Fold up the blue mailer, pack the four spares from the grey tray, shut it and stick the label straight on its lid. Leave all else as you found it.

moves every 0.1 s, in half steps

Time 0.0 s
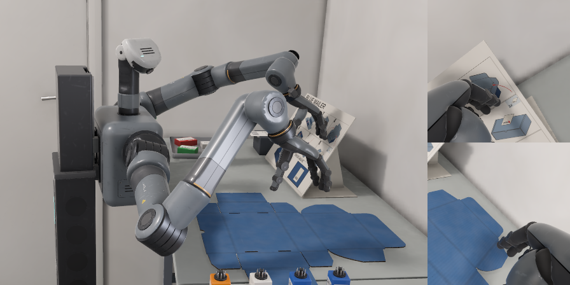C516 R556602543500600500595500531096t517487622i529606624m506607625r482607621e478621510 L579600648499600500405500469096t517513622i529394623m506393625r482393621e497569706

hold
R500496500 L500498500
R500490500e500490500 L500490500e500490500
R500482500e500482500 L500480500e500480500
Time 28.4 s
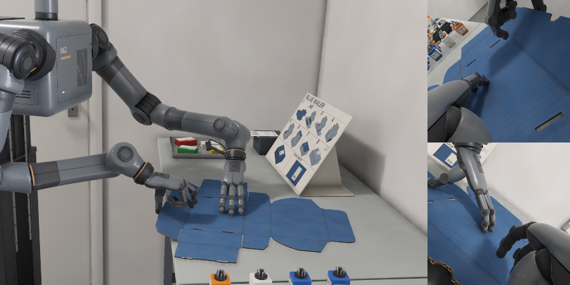C516 R484643585529596500596471500039t518508614i527583615m506544575r487540567e365608550 L518650620501600503505497600096t520538606i533362599m506350600r478358599e449594689

R557444503498504507500t499502500 Li500502503m500507507r500503503
R570454501499504498500t500503499 Li500503505m500511510r500504504
R578474497t501504499 Lm500512511r501505505
R579494496502498499500 Li499504505m500513511r501505505
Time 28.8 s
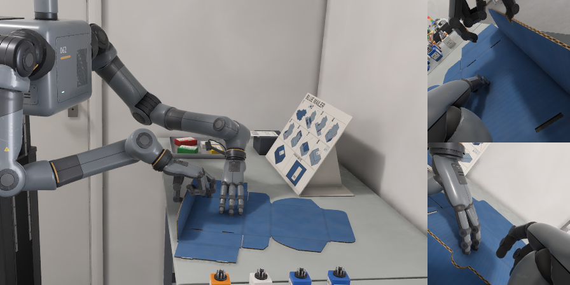C516 R498633585527596499596473498039t515508614i527583615m506544575r487540567e379610551 L518650620501600502505498600096t520538606i533361601m506351601r479359601e449594689

R573510498502492499500t502504499 Li500503503
R565522497500488500500t502504499
R549524496500488500500t502504499
hold
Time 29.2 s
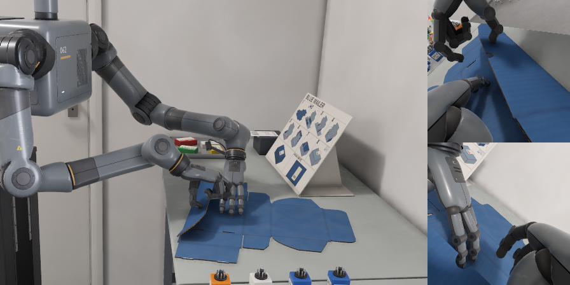C516 R508636584527596501596473505039t518508614i527583615m506544575r487540567e390609549 L518650620501600502505498600096t520538606i533362601m506351602r479360601e449594689

hold
Rt500505499
L494540505
hold
Rt499506499
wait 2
R487500490500486503500t499507498
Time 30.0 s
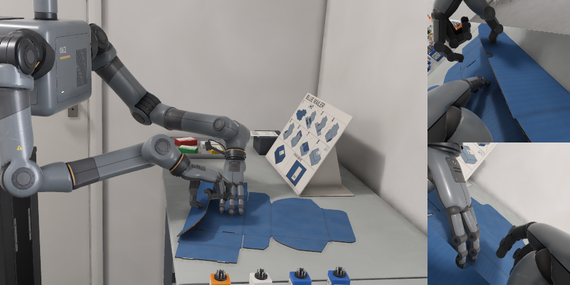C516 R508636584527596501596473505038t518509614i527583615m506544575r487540567e390609549 L518650620501600502504498600096t519538606i533362601m506351602r479360601e449594689

R457492479499470506500
R435498466499458508500t499504499
R429508458498456511500t499501500
R440518460497464510500t499499501
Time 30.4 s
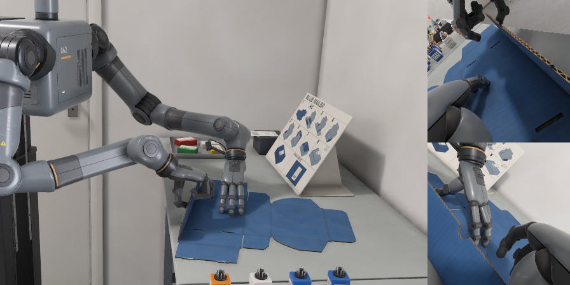C516 R496634580521598506593478528032t517515612i527583615m506544575r487540567e382602530 L518650620501600502505498600096t520538606i533362601m506351602r479360601e449594689

R460518470498476507500t500497501
R481514481499488506500t500496501
hold
hold
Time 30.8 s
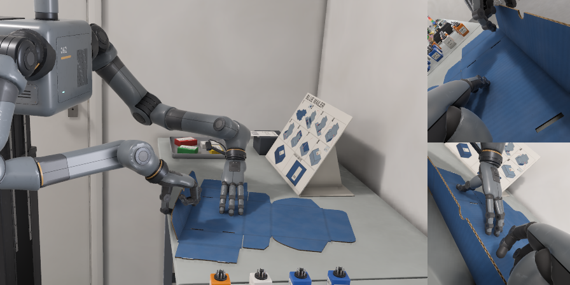C516 R488637574516598507589482542036t517511613i527583615m506544575r487540567e379597521 L518650620500600502505498600096t520538606i533362601m506351602r479360601e449594689

hold
R503504463
R506504431500498500500
R524502435501488502500
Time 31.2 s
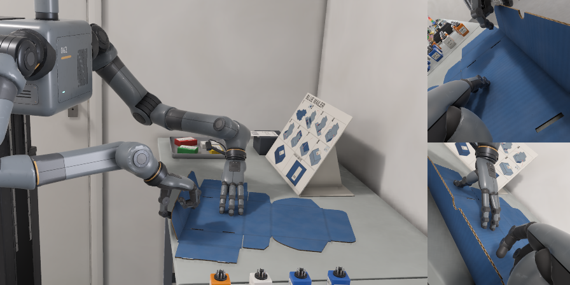C516 R487636567516598507589482543036t517511613i527583615m506544575r487540567e377593517 L518650620501600502505498600096t520538606i533362601m506351602r479360601e449594689

R548500460501478502500
R565496494500468500500
R569496523498460501500
R562496546498462501500t500500501
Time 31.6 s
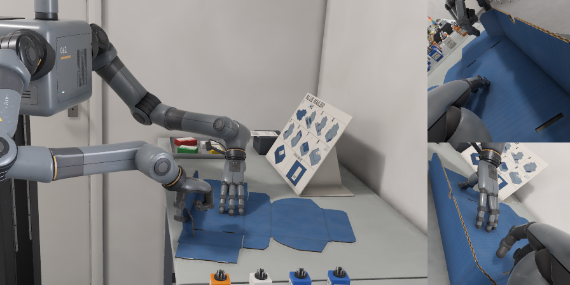C516 R499635565514598510577483562038t517509613i527583615m506544575r487540567e394584509 L518650620501600502505498600096t520538606i533362601m506351602r479360601e449594689

R548498562500468500500t500501501
R527504570501474502500
R509508573501478502500
R493512568500482500500
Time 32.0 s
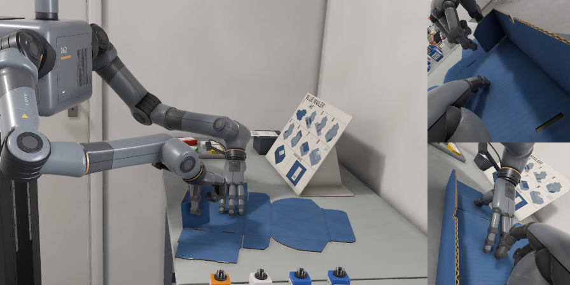C516 R504635579511599513562483577038t517509614i527583615m506544575r487540567e407584513 L518650620501600502505498600096t520538606i533362601m506351602r479360601e449594689

R484512556500484500500t501502499
R489510533
R502504506
R515498464501510502500t501501500
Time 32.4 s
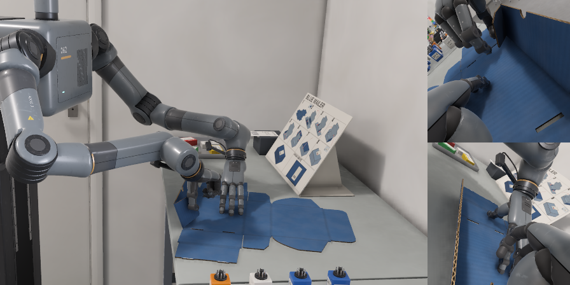C516 R501636587510599514556483581036t517511613i527583615m506544575r487540567e409585515 L518650620501600502505498600096t520538606i533362601m506351602r479360601e449594689

R524492425501520502500
R509486404501524502500
R492474404500524500500t500499500e441480464
R502446429498516501500
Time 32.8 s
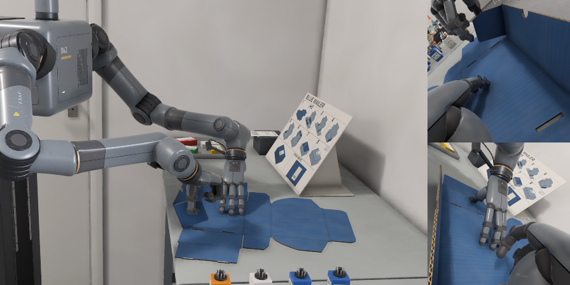C516 R502631569513598512569482571036t518511613i527583615m506544575r487540567e400581509 L518650620500600502505498600096t520538606i533362601m506351602r479360601e449594689

R530426456
R574452463496496505500
R608494455495492506500
R620514451495492506500
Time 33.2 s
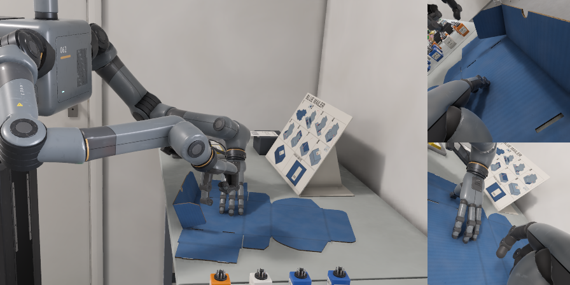C516 R514621559510599510569486571037t517510613i527583615m506544575r487540567e411575508 L518650620501600502505498600096t520538606i533362601m506351602r479360601e449593689

R618522451492492506500
R601546458494492505500
R579574469495494504500
R545592484
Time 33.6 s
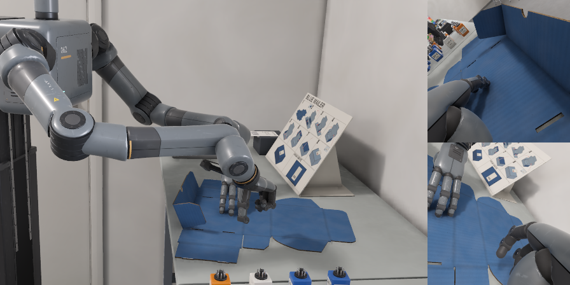C516 R535629550506600508565490576037t517510613i527583615m506544575r487540567e432573522 L518650620501600502505498600096t520538606i533362601m506351602r479360601e449593689

R518594497497500500500
R504582499
R503560500
R504534499
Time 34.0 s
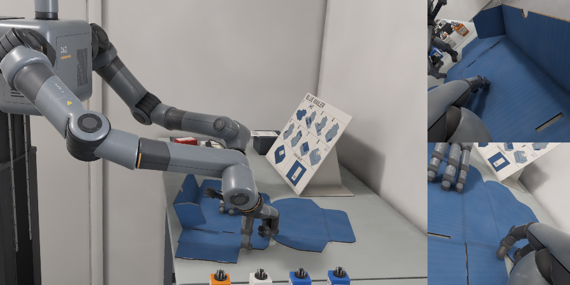C516 R536644549506600507565491576037t517510613i527583615m506544575r487540567e436576530 L518650620501600502505498600096t520538606i533362601m506351602r479360601e449593689

R504518499
Rt499499501
hold
hold
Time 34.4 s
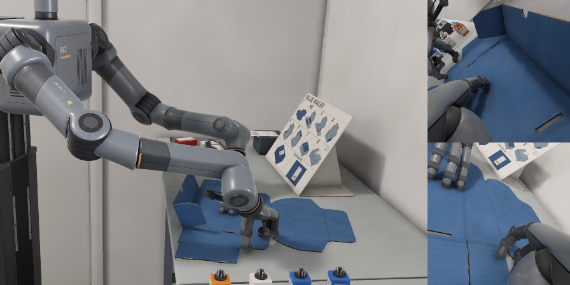C516 R536645549506600506565491576036t518511612i527583615m506544575r487540567e436576531 L518650620501600502505498600096t520538606i533362601m506351602r479360601e449593689

R504514499t499498502
R506512501
R505512504t498498502
R505512506
R504512509
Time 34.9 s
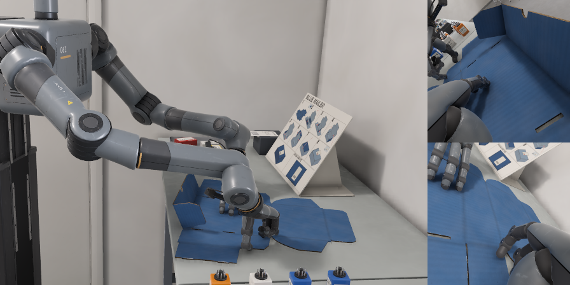C516 R537645550506600506565492576038t516509614i527583615m506544575r487540567e436576530 L518650620501600502505498600096t520538606i533362601m506351602r479360601e449593689

R506512511
R507512512t501501501
R505512514
R505510516t502502500
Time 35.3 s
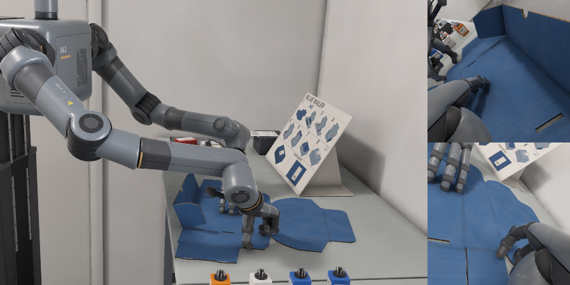C516 R537645552506600506565492576039t515507615i527583615m506544575r487540567e436576531 L518650620501600502505498600096t520538606i533362601m506351602r479360601e449593689

R505512516t503503500
R505512516t504504499
R505510514t505505499
Rt506506499
R506510515t507506498
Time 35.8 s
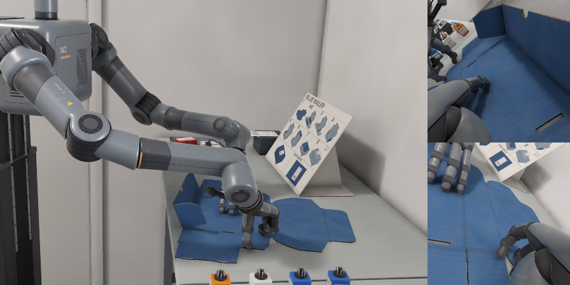C516 R537645552506600505565492576040t514507615i527583615m506544575r487540567e436576531 L518650620501600502505498600096t520538606i533362601m506352602r479360602e449593689

Rt507507498
hold
Rt508507498
R506504518t508508497
R506500518
R507492520t509508497
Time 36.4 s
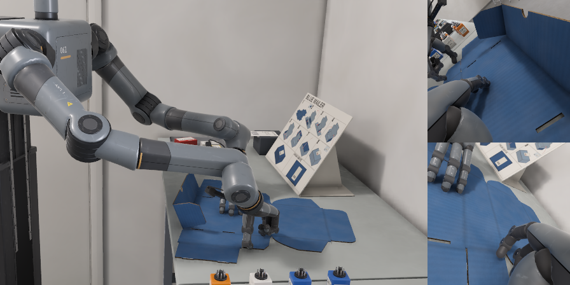C516 R537644552506600505564492576039t515508615i527583615m506544575r487540567e436576530 L518650620501600502505498600096t520538606i533362601m506352602r479360602e449594689

R507484522t509508496
R507480522t509509496
R506480525
R507480530t509509496
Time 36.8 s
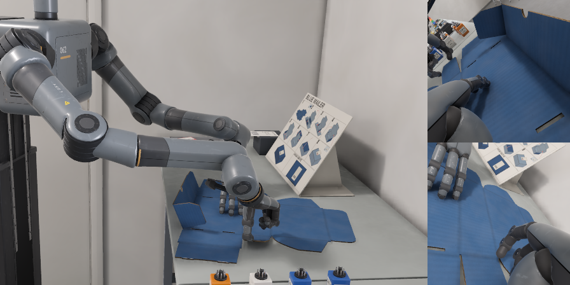C516 R537639552506600505564492576038t516509614i527583615m506544575r487540567e435576528 L518650620501600502505498600096t520538606i533362601m506352602r479360602e449593689

R508480534t509508496
R509478538
R508480544t509508497
R508486548
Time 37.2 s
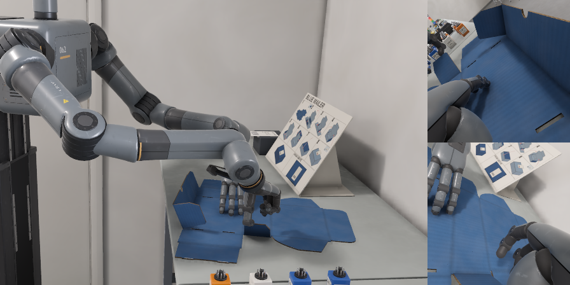C516 R537632557506600505564492576033t520514610i527583615m506544575r487540567e435574527 L518650620501600502505498600096t520538606i533362601m506352602r479360602e449593689

R509490546
R508494548t504503502
R509494546t501500503
R510490540t500498503 L495540506
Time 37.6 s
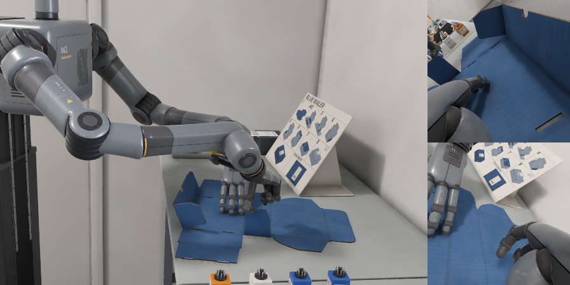C516 R538629567506600506564492576031t524516612i527583615m506544575r487540567e436575528 L518650620500600502505498600096t520538606i533362601m506352602r479360602e448594689

R510494540t499497502
R509502543t498497501 L494540505
R511512542t497497501
R512530533505500496500t496498501
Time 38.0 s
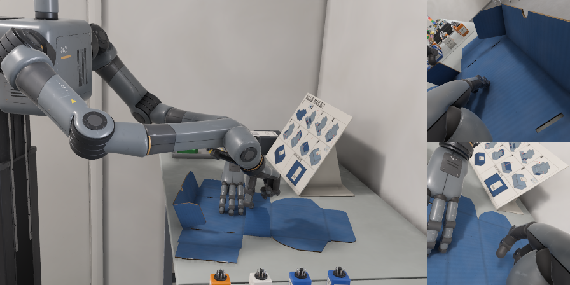C516 R539629576506600507565491576036t521511614i527583615m506544575r487540567e438575531 L518650620501600502505498600096t520538606i533362601m506352602r479360602e449593689

R515544527508500494500t495499500 L494540505
R514550522506500495500t496499500
R513546525t497499500 L494540505
R511546524
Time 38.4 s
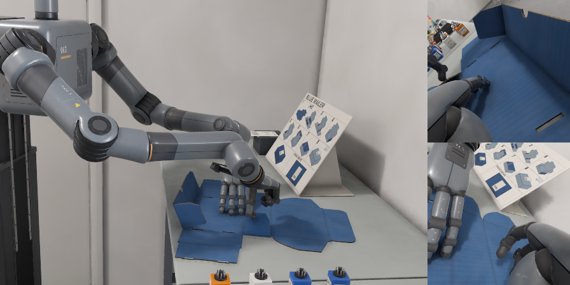C516 R541638582509599510564486575037t516510614i527583615m506544575r487540567e438579537 L518650620501600502505498600096t520538606i533362601m506352602r479360602e449593689

R510542520t499500500 L493540508
R508528511
R506506501 L494540505
R501470482t501500500e493492468
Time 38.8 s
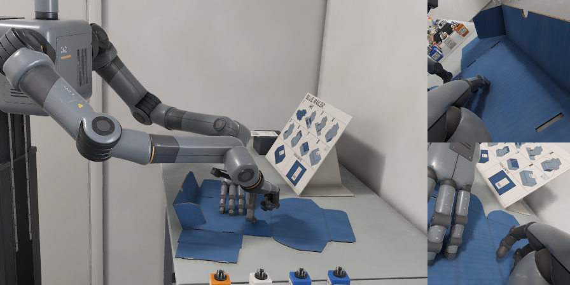C516 R541641584509599510564486575037t516510614i527583615m506544575r487540567e439580541 L518650620501600502505498600096t520538606i533362601m506352602r479360602e449593689

R496436461
R486418441
R474418427
R456442413500500503500
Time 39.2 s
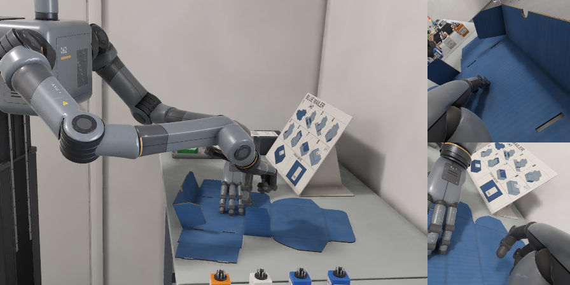C516 R536622571510599510564486575037t517510614i527583615m506544575r487540567e433576526 L518650620501600502505498600096t520538606i533362601m506352602r479360602e449594689

R440470402499500506500
R434488397499500506500
R433496395498500504500
R431502397496500505500e423478440
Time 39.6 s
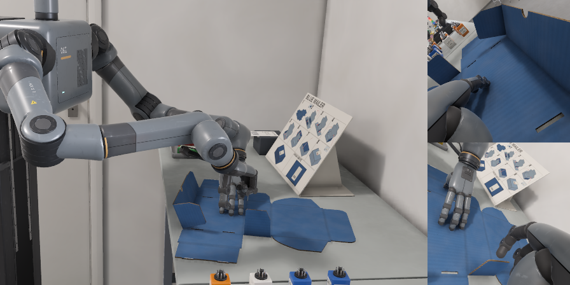C516 R519619549508599508565489575037t517510614i527583615m506544575r487540567e417574511 L518650620500600502505498600096t520538606i533362601m506352602r479360602e449594689

R434512400
R447546415499500506500
R464582435
R485600459
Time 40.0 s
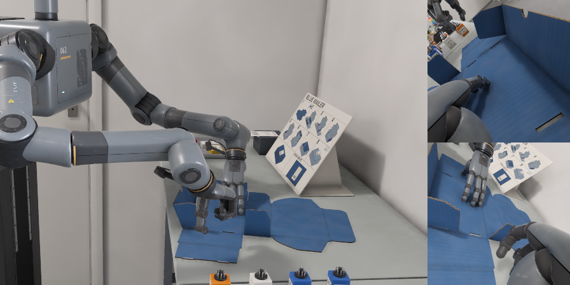C516 R508630532506600507565490575037t517510614i527583615m506544575r487540567e405573504 L518650620501600502505498600096t520538606i533362601m506352602r479360602e449594689

R500600480
R505582494498500501500
R506558498
R504532499
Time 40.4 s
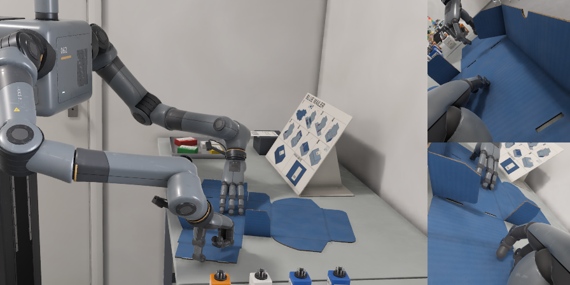C516 R507645531506600507565491576037t517510614i527583615m506544575r487540567e406579508 L518650620501600502505498600096t520538606i533362601m506352602r479360602e449594689

R504514499
hold
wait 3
R506508501
R506508505t501500500
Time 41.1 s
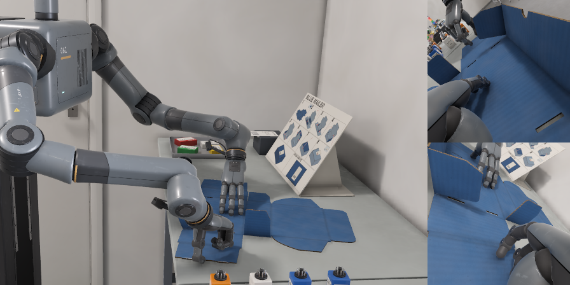C516 R507645531506600506565491575037t517510614i527583615m506544575r487540567e406579509 L518650620501600502505498600096t520538606i533362601m506352602r479360602e449594689

R507508510
R507510512
R508508514
R507508517
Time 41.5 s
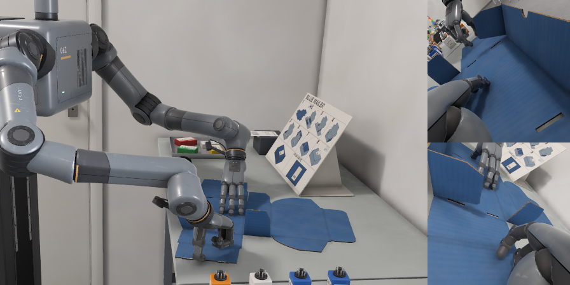C516 R508645533506600506565492575037t517510613i527583615m506544575r487540567e406579509 L518650620501600502505498600096t520538606i533362601m506352602r479360602e449594689

R508508521
R509510526
R508510524
Rt504504499
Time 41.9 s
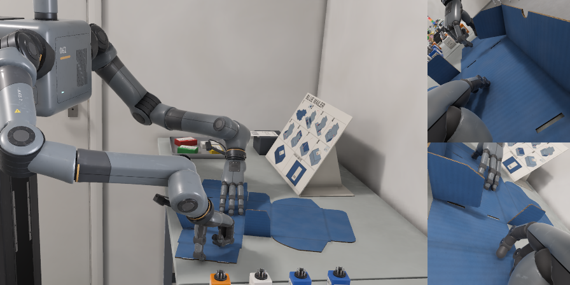C516 R508645535506600505565493576041t514506614i527583615m506544575r487540567e406580509 L518650620501600502505498600096t520538606i533362601m506352602r479360602e449594689

R509510518t506506499 L494540505
Rt507507499
Rt507508498
Rt508509498
R507510520t508509497
R507508520t508510497
R508502521t509510496
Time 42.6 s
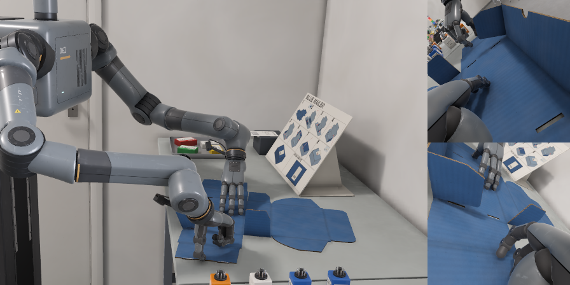C516 R508645535506600504565493576040t514507615i527583615m506544575r487540567e406579509 L518650620501600502505498600096t520538606i533362601m506352602r479360602e449594689

R508496524t509511496
R508488524
R508482524t509511495 Li500498497m500502503r500498498
R509480526t509512495 Li501496494m500503504r500497497
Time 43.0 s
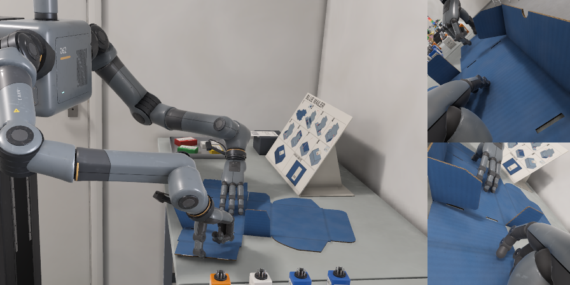C516 R508642535506600505564493576040t515507615i527583615m506544575r487540567e406579508 L518650620501600502505498600096t520538606i533362601m506351601r479360601e449594690

R510478530 Lm500506506r500496496
R511476534t509512494 Li500497495m500509509
R511476539 Li500502502r500499500
R512478543t509512495 Li500503504m500510510r500502502
